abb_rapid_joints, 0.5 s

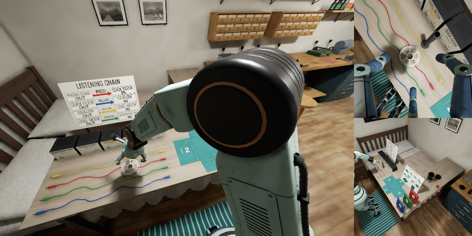R joints -28 16 116 8 16 85, 449 271 180, 34 29 -89, 44 -89 -12, 107, tips 0 -62 147, 53 31 146, -53 31 146. Torso joints 280. Base. Camera 51 180 719, 70 -26 -66, -35 -94 0
MoveAbsJ [-28.1,15.8,115.9,8.0,15.9,85.4], vmax, fine, tool0;
g_MoveTo 107.4;
Set_thumb [0.0,-61.9,146.6];
Set_index [53.2,31.0,146.3];
Set_middle [-53.3,31.0,146.3];
Set_torso [280.5];
Set_base [0.0,0.0,0.0];

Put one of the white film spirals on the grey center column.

MoveAbsJ [-31.0,38.6,85.3,-5.1,48.6,107.7], vmax, fine, tool0;
g_MoveTo 107.9;
Set_thumb [0.0,-62.4,145.9];
Set_index [53.6,31.1,146.3];
Set_middle [-53.6,31.1,146.3];
